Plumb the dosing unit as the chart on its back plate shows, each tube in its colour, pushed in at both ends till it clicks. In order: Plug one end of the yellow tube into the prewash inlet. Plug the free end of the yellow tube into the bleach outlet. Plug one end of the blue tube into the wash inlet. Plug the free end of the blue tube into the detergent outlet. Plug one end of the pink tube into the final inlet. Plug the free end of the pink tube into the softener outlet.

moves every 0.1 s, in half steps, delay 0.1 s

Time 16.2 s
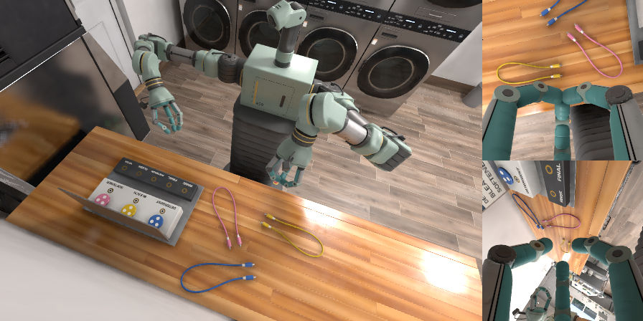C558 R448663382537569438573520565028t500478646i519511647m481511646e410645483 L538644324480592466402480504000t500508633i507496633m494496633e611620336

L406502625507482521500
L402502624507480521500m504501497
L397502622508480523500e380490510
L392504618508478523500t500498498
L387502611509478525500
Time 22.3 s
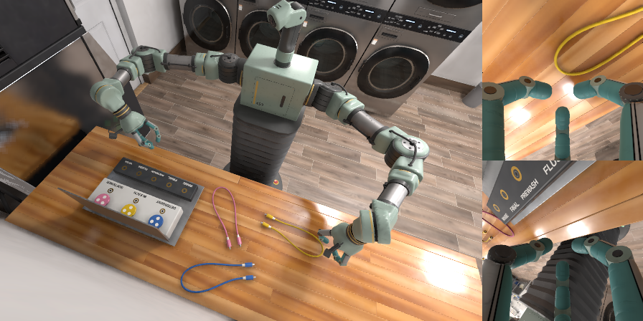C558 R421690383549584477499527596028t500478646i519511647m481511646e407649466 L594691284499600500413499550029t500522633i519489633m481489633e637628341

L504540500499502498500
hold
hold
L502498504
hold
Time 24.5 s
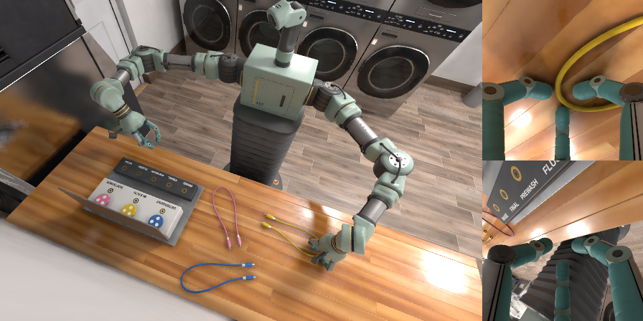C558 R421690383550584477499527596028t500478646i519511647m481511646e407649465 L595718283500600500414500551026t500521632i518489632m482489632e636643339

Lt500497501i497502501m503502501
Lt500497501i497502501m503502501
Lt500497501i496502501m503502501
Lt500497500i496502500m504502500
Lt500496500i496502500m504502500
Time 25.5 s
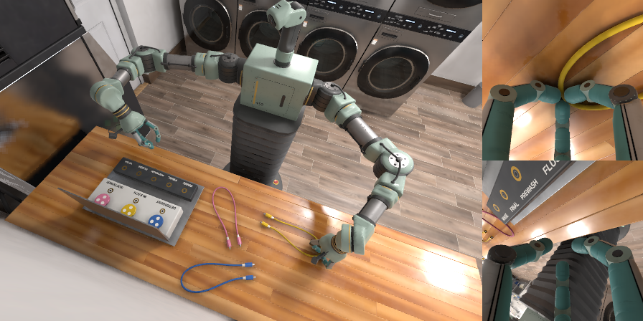C558 R421690383550584477499527596028t500478646i519511647m481511646e407649465 L595717283500600499414500551007t500511633i509494633m490494633e636643339

Lt500494499i499501499m505503499
Lt500497498i496502497m503502497
Lt500494496i492505494m508505494
Lt500492494i488508491m512508491
Lt500490493i487509490m513508490
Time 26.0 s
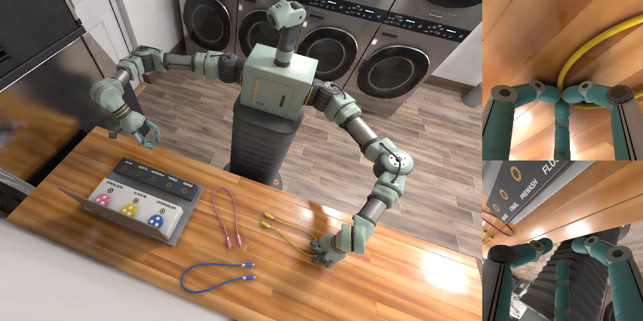C558 R421690383550584477499527596028t500478646i519511647m481511646e407649465 L595717283500600499414500551005t500509633i509494633m491494633e636643338

L504506505
L504494505
L504476505t500491494
L497436508498498501500
L486394513496496502500
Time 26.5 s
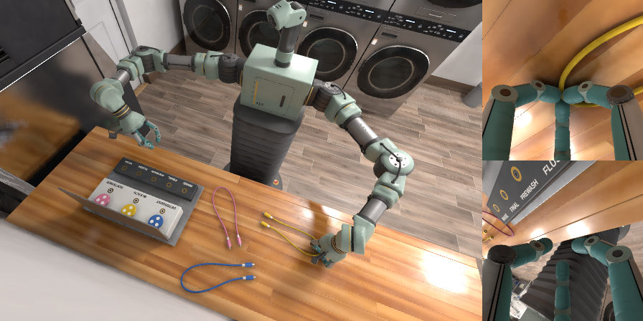C558 R421690383550584477499527596028t500478646i519511647m481511646e407649465 L595716283500600500414500551004t500509633i509495633m491495633e637642339

L474368520495492502500
L465360529493490503500
L459362531491488504500
L455364533490488507500
L450368535490486507500
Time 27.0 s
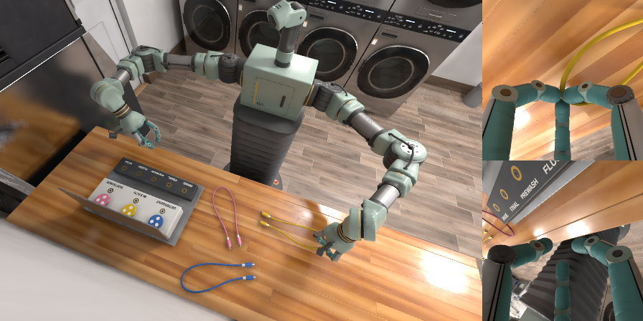C558 R421690383549584477499527596028t500478646i519511647m481511646e407649466 L589693286498600496411501546004t500509633i509495633m491495633e638630341

L443372538488484507500
L432378545487482510500
L424386551485480511500
L416394557484478514500
L410402559484476514500
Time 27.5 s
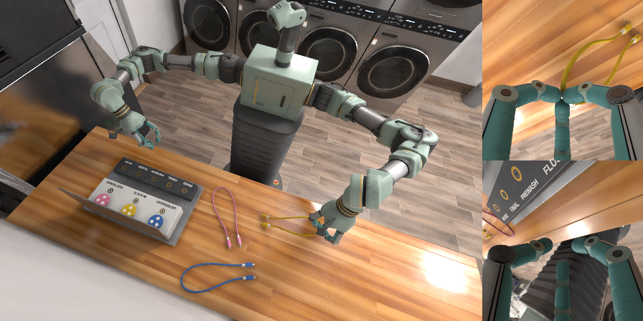C558 R421690383550584477499527596028t500478646i519511647m481511646e407649466 L577668294494599486407499536004t500509633i509495634m491494633e637618344

L405410562482474514500
L402418565483474516500
L409430562483476516500
L421440554485480515500
L440452542489484514500
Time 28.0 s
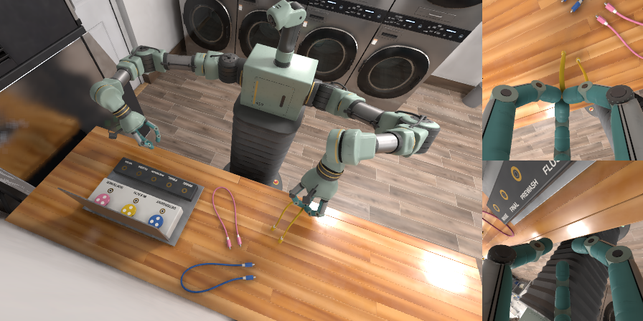C558 R421690383550584477499527596028t500478646i519511647m481511646e407649465 L556649306487595472402492518004t500509633i509495634m492494633e628608345

L455462533491488510500
L474476520
hold
hold
hold
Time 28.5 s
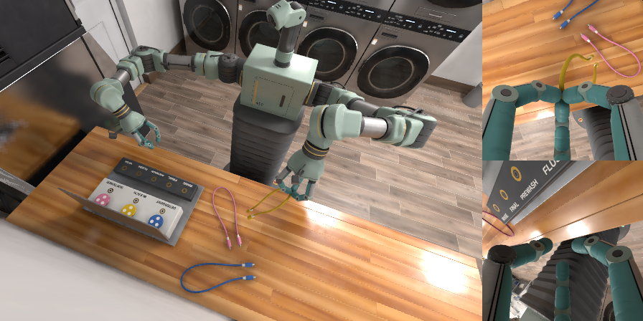C558 R421690383550584477499527596028t500478646i519511647m481511646e407649465 L548644311484593466402488512004t500509633i509495634m492494633e624605346

hold
hold
hold
hold
hold
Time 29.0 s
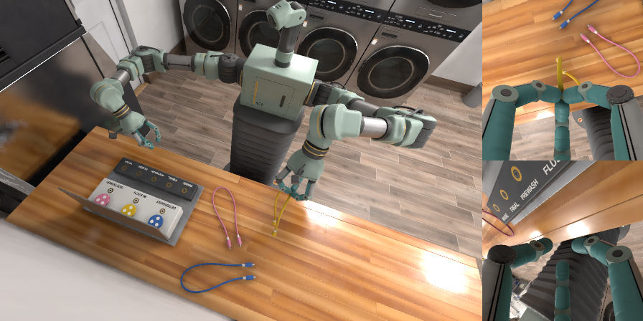C558 R421690383550584477499527596028t500478646i519511647m481511646e407649465 L548644311484593466402488512004t500509633i509495634m492494633e624605345

hold
hold
hold
hold
hold
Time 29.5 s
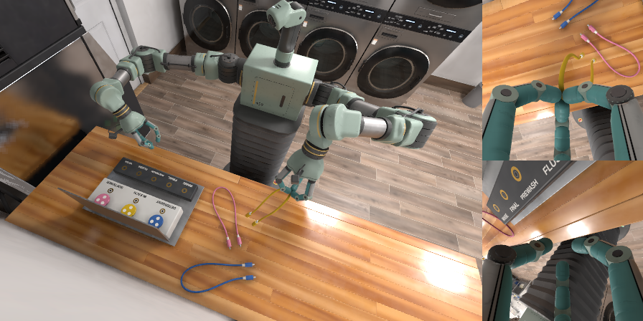C558 R421690383550584477499527596028t500478646i519511647m481511646e407649465 L547644311484593466402488512004t500509633i509495634m492494633e624605345

hold
hold
hold
L497496512499498503500
L487496525500496504500
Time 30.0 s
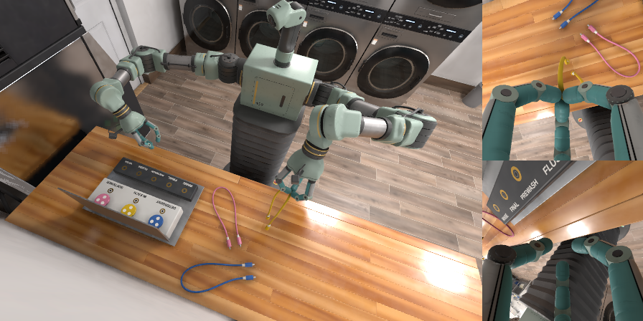C558 R421690383550584477499527596028t500478646i519511647m481511646e407649465 L548644311484593466402488512004t500509633i509495634m492494633e624605345

L475498542501494508500
L463498556502492510500
L450500575503488512500
L439500588504486514500
L427500607505484517500
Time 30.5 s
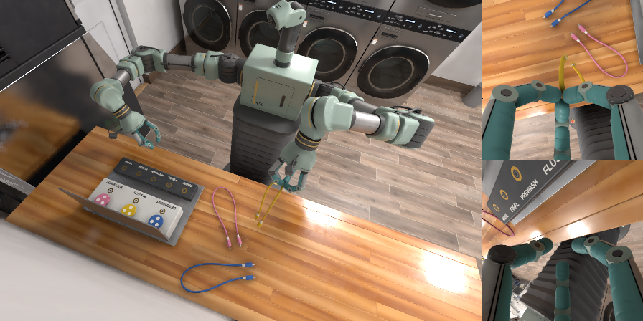C558 R421690383550584477499527596028t500478646i519511647m481511646e407649465 L542644319481592466402483508004t500509633i509495634m492494633e621604345

L415500619506482519500
L406502625507482521500
L400502625507480521500
L397502622508480523500
L391502618508478523500
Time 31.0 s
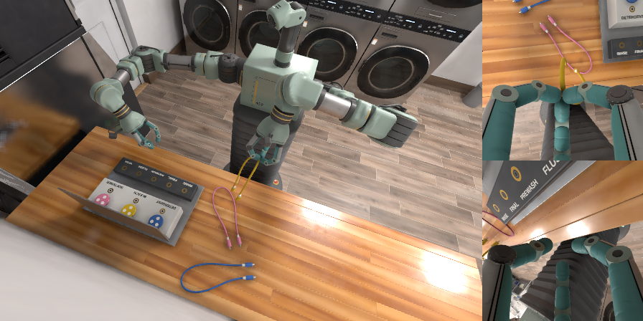C558 R421690383550584477499527596028t500478646i519511647m481511646e407649465 L522644344473590467405470494004t500509633i509495634m492494633e601602344

L385502612511478524500
L380504604511478524500
L374504595511480524500e361514527
Re499494492 L369504589511480526500e361518533
L363504580511480526500e363522541
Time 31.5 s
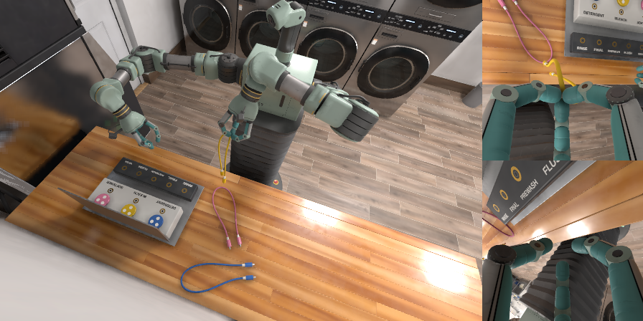C558 R421690383550584477499527596028t500478646i519511647m481511646e407649465 L497645365464588468413456477004t500509633i509495634m492494633e574602348

L362504574511478526500e370524547
L369510565511480524500e379530549
L383518556510482522500
L399526544508486518500
L416532537507488516500
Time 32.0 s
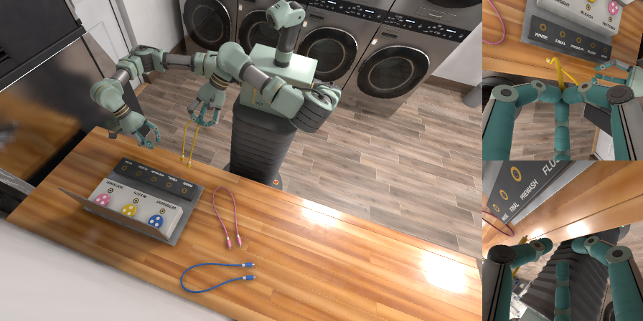C558 R421690383550584477499527596028t500478646i519511647m481511646e407648465 L469648379455584469425446462004t500509633i509495634m492494633e551607358

L432536530506492513500
L448538525504494509500
L462540519502496505500m512508490
L474538516
L480532513
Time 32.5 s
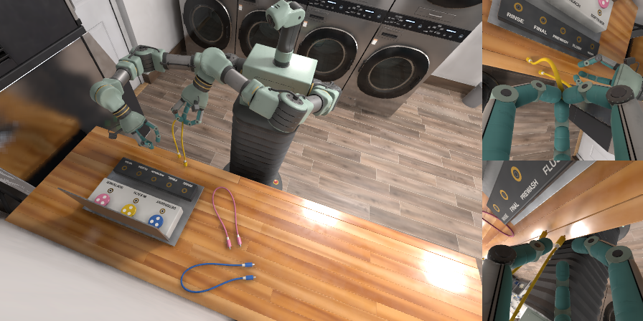C558 R421690383550584477499527596028t500478646i519511647m481511646e407648465 L456656384452582469431443456004t500509633i509495634m492494633e541614362

L484524514
L485514511
L485506511
R503498501500498500500 L488502512
R501498502 L491500510
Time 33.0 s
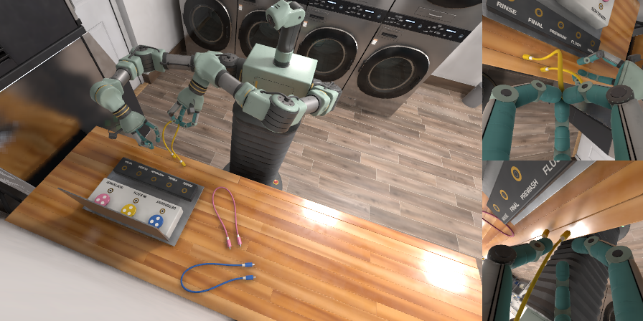C558 R421690383550584477499527596028t500478646i519511647m481511646e407648465 L452660386451582469431442456004t500509633i509495634m492494633e538616364

hold
hold
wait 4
R505496502
hold
L503498501
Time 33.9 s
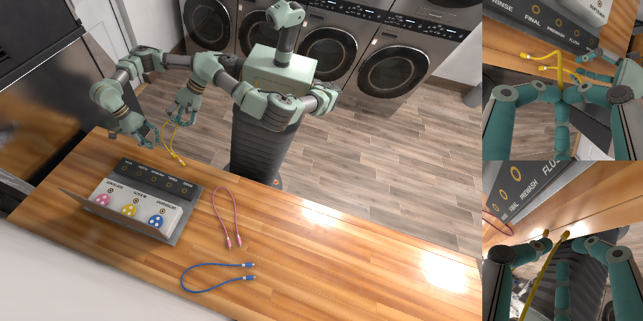C558 R421690383550584478498527596028t500478646i519511647m481511646e407648465 L451660387451582469431442456004t500509633i509495634m492494633e537616365

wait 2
R509512505503500497500
R515530509505500491500
R522554514509500485500
R529568516511500480500
R538576512513500479500
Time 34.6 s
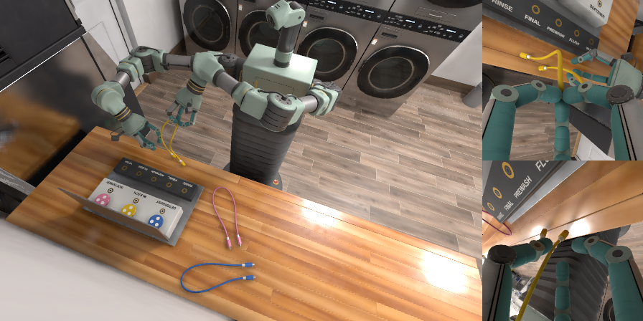C558 R423695385554582480499524597028t500478646i519511647m481511646e407650465 L451660387451582469431442456004t500509633i509495634m492494633e537616365

R548574505512500482500
R557560496508502488500
R561542489
R557524486
R548512485500500500500
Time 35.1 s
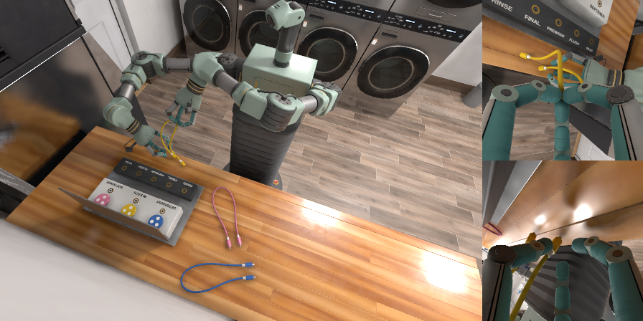C558 R433708384562577485502518598028t500478646i519511647m481511646e407654462 L451660387451582469431442456004t500509633i509495634m492494633e537616365

R533504490
hold
hold
hold
hold
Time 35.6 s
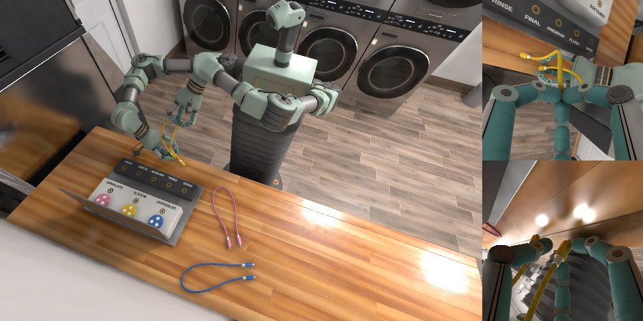C558 R437710383562577485502518598028t500478646i519511647m481511646e407655461 L451660387451582469431442456004t500509633i509495634m492494633e537616365

hold
Rt500504500i496498500m504498500
hold
Rt500504500i496497500m504498500
Rt500504500i496497500m504498500
Rt500504500i496497500m504498500
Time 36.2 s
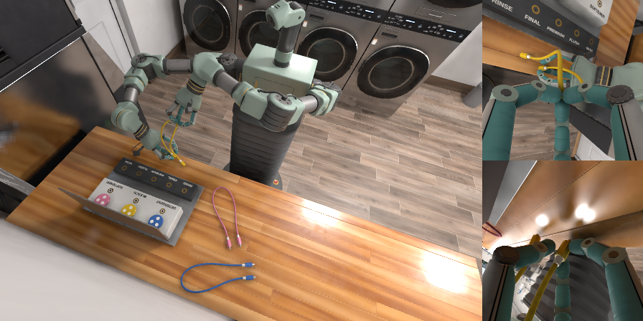C558 R437710383562577485502518598019t500482646i515508647m485509646e407655461 L451660387451582469431442456004t500509633i509495634m492494633e537616365

Rt500504500i495497500m504498500
Rt500504500i495497500m504497500
Rt500503499i495497497m504497498
Rt500511494i485492490m514492491
Rt500518489i477487482m523487483
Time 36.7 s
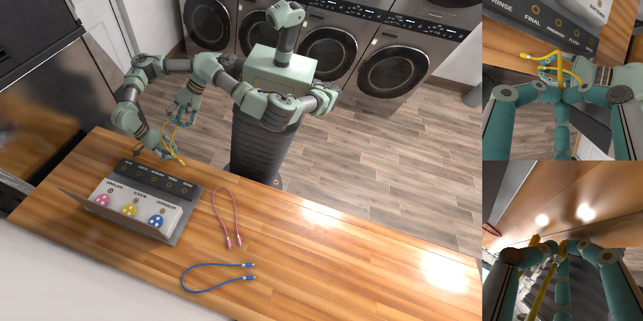C558 R437710383562577485502518598013t500485647i511506647m487507647e407655461 L451660387451582469431442456004t500509633i509495634m492494633e537616365

Rt500520488i475486481m525485481
hold
Ri477487483m523485483
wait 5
Rt500510495i488493492m513492492
Rt500500501i499500500m501500500
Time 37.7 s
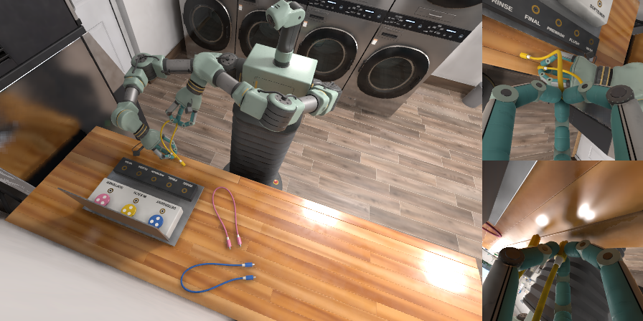C558 R437710383562577485502518598010t500487646i510506646m489507646e407655461 L451660387451582469431442456004t500509633i509495634m492494633e537616365

Rt500498500i501501500m499501500
Rt500497500i502501500m498501500
Rt500497499i503502499m497501499
Rt500497499
Rm498501500
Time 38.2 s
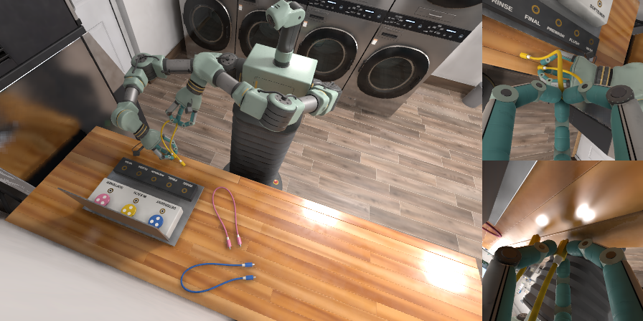C558 R437710383562577485502518598018t500482646i513508645m486509645e407655461 L451660387451582469431442456004t500509633i509495634m492494633e537616365

Rt500499501i503502501m498501501
Rt500499501i503502501m498501501
R504496500t500499501i503502501m498501501
R506496499t500499500
hold
R506498499t500499500m499500500
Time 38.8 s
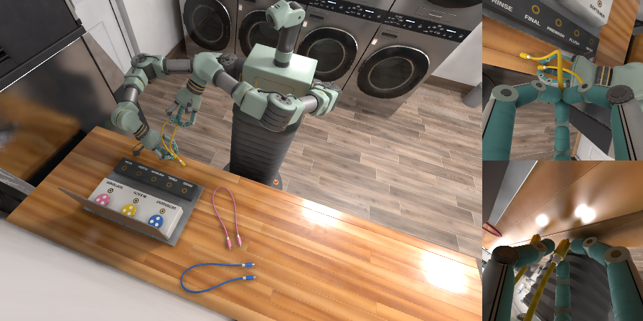C558 R438710382562577485502518598024t500480646i517510646m483510647e407655461 L451660387451582469431442456004t500509633i509495634m492494633e537616365

hold
hold
hold
Rt500504500i497498500m504498500
Ri496498500m504497500
Rt500504500i496498500m504497500
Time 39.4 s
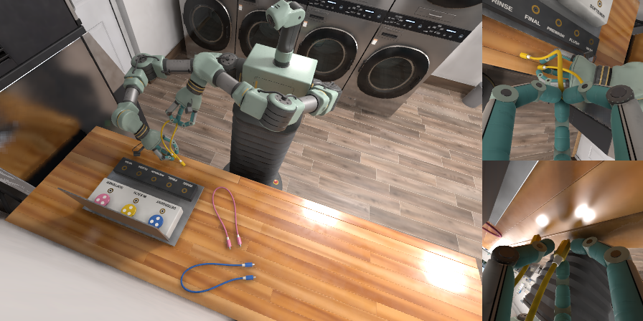C558 R438710382562577485502518598020t500482646i515509646m485509647e407655461 L451660387451582469431442456004t500509633i509495634m492494633e537616365

Rt500504500i496498500m505497500
Rt500504500i496497500m505498500
Rt500505500i498499500m505497500
Rt500504498i494496497m506496496
Rt500512493i484491490m516491489
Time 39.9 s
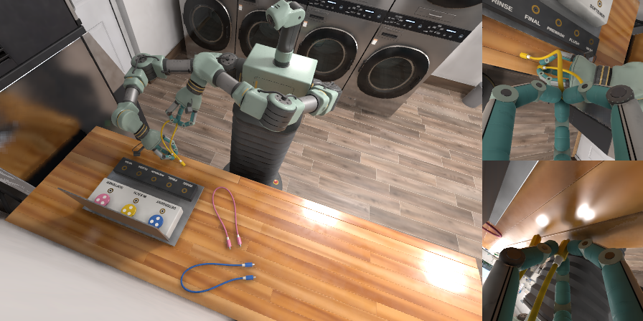C558 R438710382562577485502518598013t500486647i513508647m488507648e407655461 L451660387451582469431442456004t500509633i509495634m492494633e537616365

Rt500519488i476486482m524486481
Rt500520488i475486481m524485481
Rt500519489m523485482
hold
Ri476486483
hold
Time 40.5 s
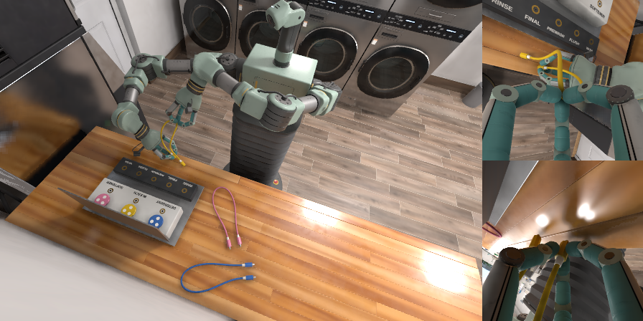C558 R438710382562577485502518598009t500487646i511507646m490506646e407655461 L451660387451582469431442456004t500509633i509495634m492494633e537616365

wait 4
R491484504501500502500
R475468509502502504500 L504496500500502500500
R454448509502502505500 L506496489500514496500
R441436504502504510500 L509498476502530490500
R441434480505508517500 L511498460502546486500
R450440452507512525500 L511498451502558486500
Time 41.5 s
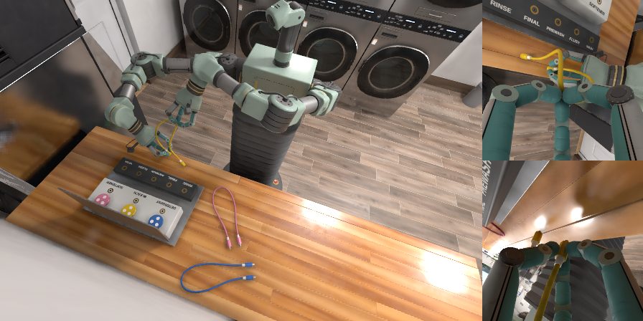C558 R430703383559579485503517599009t500487646i511507646m490506646e407652461 L451660385451583474426445462004t500509633i509495634m492495633e540618361

R468452422508514529500 L507498447503564488500
R484464404510514533500m522485483 L505498447502568490500
R496476397508516534500e512474394 L499498448503568492500i487507490e514522476
R502484396509518535500 L494498452503570497500e509534481
R508490405506518534500 L490498457503570501500e497538488
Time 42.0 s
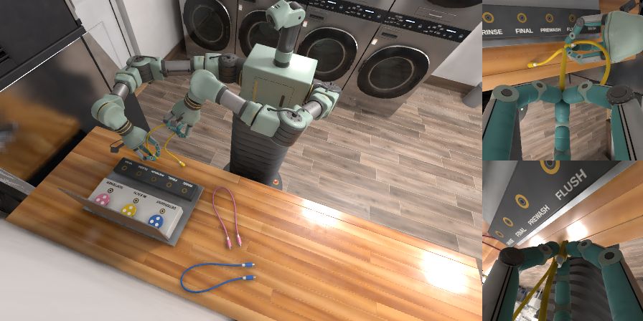C558 R424696369543589486508512599009t500487646i511507646m490506646e408649447 L452661376452588495412452494003t500509633i509495633m492495633e545622355

R513494416505516531500i476486482m524486482 L486498458502568504500e488540497
R514502433502512525500 L486498464502558505500
R512506449502510519500 L489498474502546505500
L494498487
R505502487501504506500 L498498496499514503500
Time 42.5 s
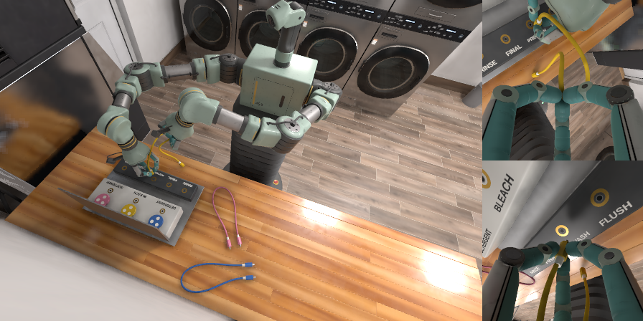C558 R424696351522597486517511598009t500487646i511507646m490506646e412645430 L448661368454587519419450532003t500509633i509495633m492495633e544628354

hold
hold
hold
hold
hold
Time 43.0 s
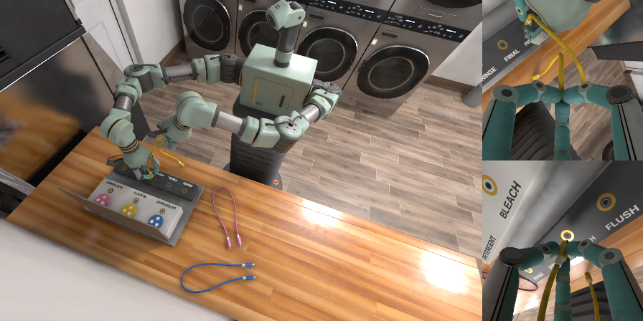C558 R424696350520597486517511598009t500487646i511507646m490506646e412645429 L448661367454587520421450535003t500509633i509495633m492495633e543628354

hold
L504498500
hold
hold
L505498502
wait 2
R503504503496500500500
R504510505491500500500
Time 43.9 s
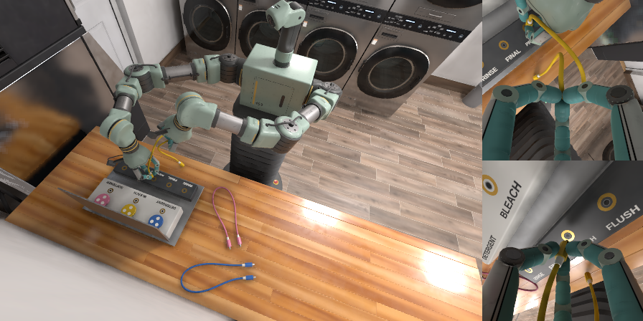C558 R424697350520597485517511598009t500487646i511507646m490506646e412645429 L448661367454587520421450535003t500509633i509495633m492495633e543628354

R505514507490500498500
R505514507490500498500
R506512504
R505512502
R504512500
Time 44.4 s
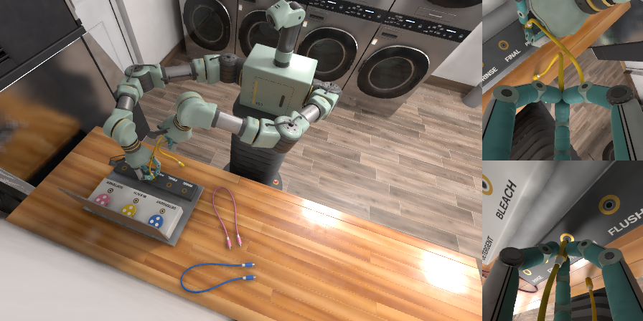C558 R425700350521596480517517597009t500487646i511507646m490506646e411648433 L448661367454587520421450535003t500509633i509495633m492495633e543628354

R503510501
R503508503
R503506503500500500500
hold
hold
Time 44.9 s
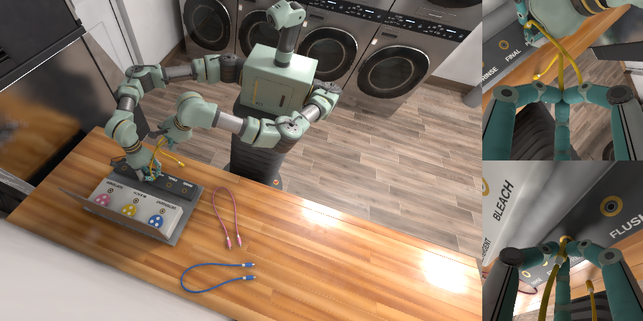C558 R425701350521595479517517597009t500487646i511506645m490506646e411649433 L448661367454587520421450535003t500509633i509495633m492495633e543628354

R503506501t500523485i471483477m529483476
R503508503t500533475i461478460m539477459
R503512503t500535472i460477456m540476455
R503516503
R503522501t500534473i460476455
R504528500
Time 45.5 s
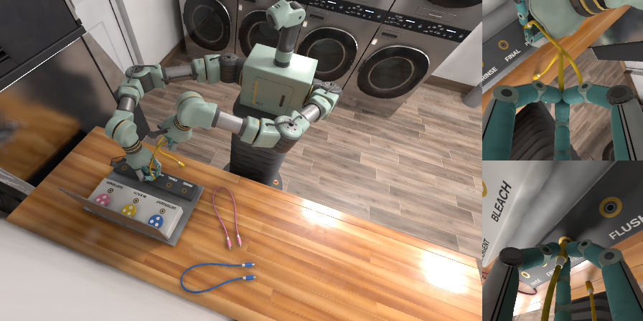C558 R425702350521595479518518597008t500488644i511507645m491507645e411649433 L448661367454587520421450535003t500509633i509495633m492495633e543628354

R504532500
R504534500
R504528500
hold
R504528500 L502498499
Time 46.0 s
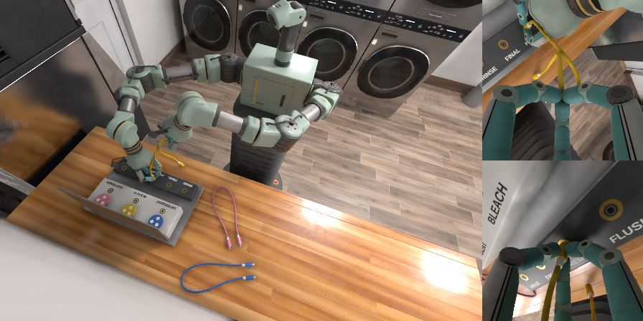C558 R425703350521595478518518597008t500488645i510507645m491506645e411650433 L448661367454587520421450535003t500509633i509495633m492495633e543628354

hold
hold
R505516502
R505506502
R505496502
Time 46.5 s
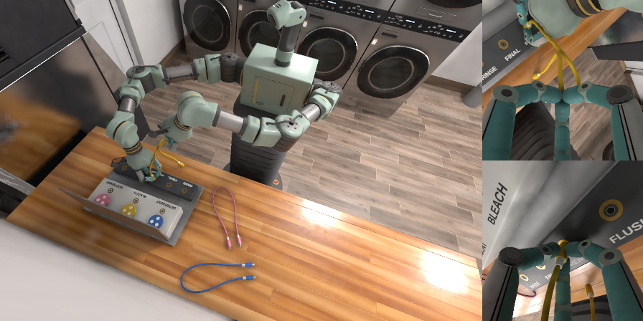C558 R425703350521595478518518597008t500488645i510507645m491506645e411650433 L448661367454587520421450535003t500509633i509495633m492495633e543628354

R505490502
R505488502
hold
hold
hold
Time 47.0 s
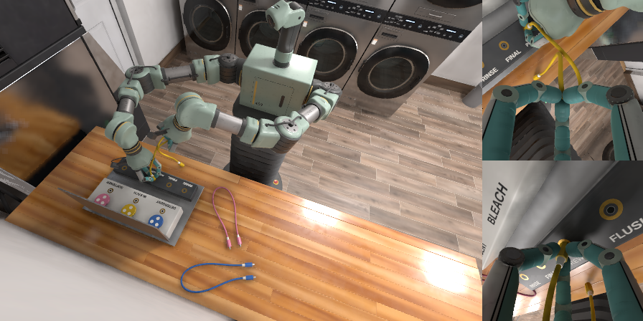C558 R425703350522596480518516597008t500488645i511507645m491507645e411649433 L448661367454587520421450535003t500509633i509495633m492495633e544628354

R506496504500500500500
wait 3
Rt500532475i461477459m538477459
Rt500520487i473484478m526484478
Rt500501498i495497496m503497496
R503496503t500491502i508504502m490504502
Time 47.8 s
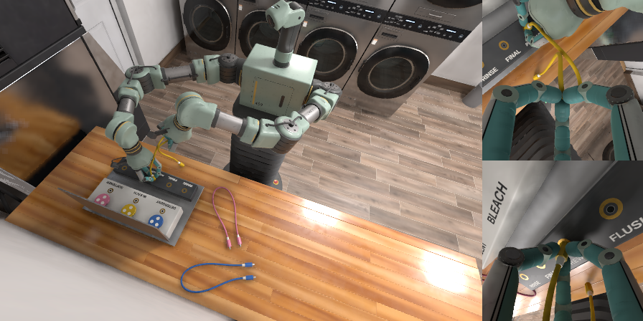C558 R425703350521596480518517597009t500487645i511506645m491507645e411649433 L448661367454587520421450535003t500509633i509495633m492495633e544628354

Rt500490502i509506502m489505502
Rt500491502i509506502m489505502
Rt500496501i504503501m495503501
Rt500499500i501500500m498501500
R500492504t500501500
R489484516498500501500i499499500m501500500
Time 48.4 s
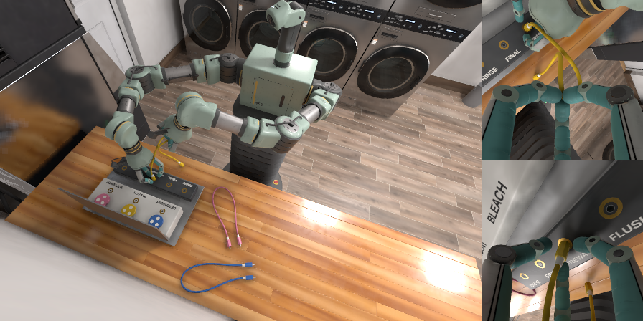C558 R425703351522596480518517597031t500477647i520511647m479512647e411649433 L448661367454587520421450535003t500509633i509495633m492495633e544628354

R478472529t500501500
R469462549m501499500
R467454565m501499500
R470454577498496496500
R476456585496490491500
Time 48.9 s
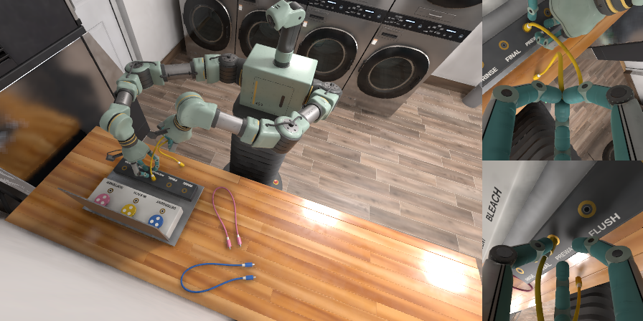C558 R419697358521595479518518597028t500478647i519511647m481511647e408647443 L448661367454587520421450535003t500509633i509495633m492495633e543628354

R481462590493482484500
R485470590489474476500
R490478585488470473500
R494484575487470471500
R497486563486472473500
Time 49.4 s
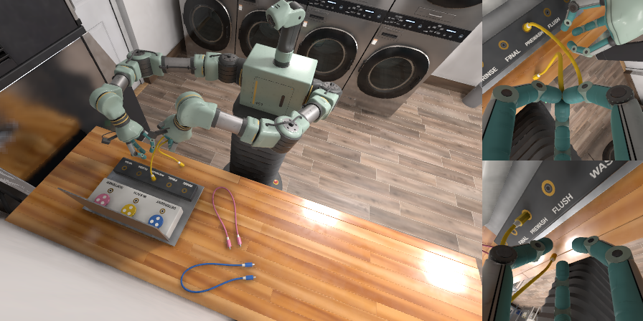C558 R416691375537590478506522597028t500478647i519511647m481511647e407647459 L448661367454587520421450535003t500509633i509495633m492495633e544628354

R499488547488478479500
R500492529
R502494514496494495500
hold
hold
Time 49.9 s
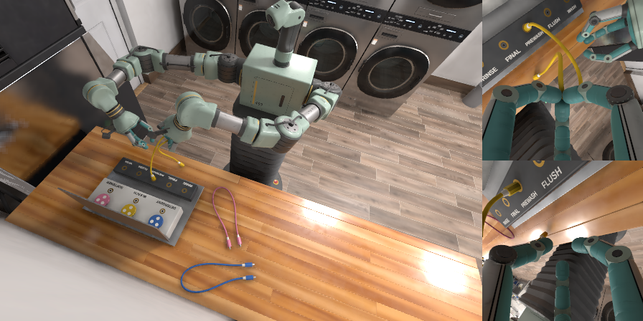C558 R415689383550584477497528596028t500478647i519511647m481511647e407647464 L448661367454587520421450535003t500509633i509495633m492495633e544628354

hold
L511496504
L517494503
L526492504
L528490503
L528490503
